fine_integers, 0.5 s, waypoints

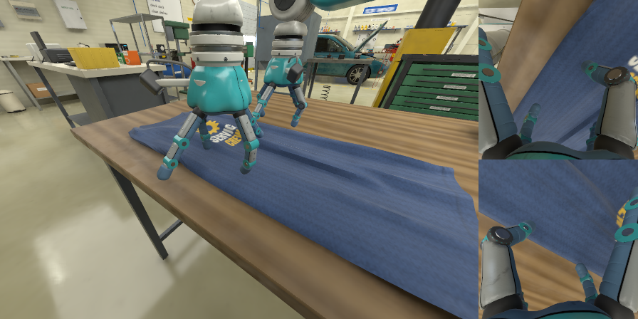R 556 -95 53, 0 0 -100, 72 69 0, 80, tips 0 -47 123, 96 0 109, 0 47 123, -96 0 109. L 387 25 51, -1 0 -100, 72 70 -1, 81, tips 0 47 123, 96 0 109, 0 -47 123, -90 0 114. Base. Head 0 34. Camera 166 0 192, 82 0 -57, 0 -100 0
55632,-9540,5315,12278,28910,-4,8014,0,-4655,12326,9620,0,10850,0,4699,12287,-9578,0,10900,38698,2530,5142,-12183,-28842,37,8085,0,4712,12304,9613,0,10851,0,-4713,12330,-8995,0,11386,0,0,0,5,6011

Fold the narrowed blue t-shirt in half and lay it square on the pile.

55616,-8729,1916,12466,28796,12,8034,0,-4631,12325,9671,0,10871,0,4732,12288,-9588,0,10886,39513,2947,1683,-12389,-28782,-2,8183,0,4742,12280,9621,0,10843,0,-4741,12301,-9404,0,11020,-4,-2,3,11,6010
